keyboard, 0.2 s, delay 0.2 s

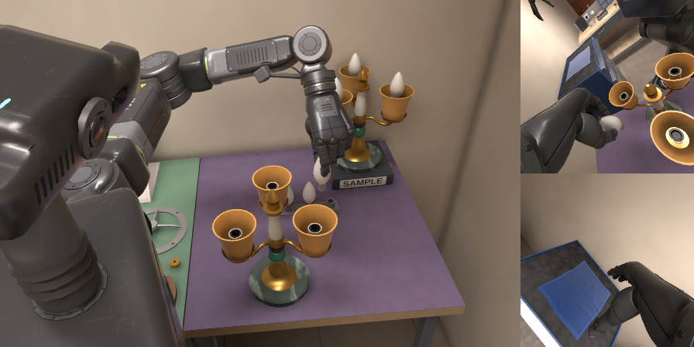R 308 301 -105, 0 100 0, 93 0 37, 96, tips 15 -12 123, 21 106 124, 4 106 125, -13 107 122, -28 104 102. L 79 518 663, 1 100 1, -20 0 98, 14, tips 15 -26 125, 15 -65 125, 6 -44 65, -10 -42 57, -22 -41 53. Base. Camera 811, -5 62 78, 100 8 0

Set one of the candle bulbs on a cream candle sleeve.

L> a8 r3 s34 e7 x14
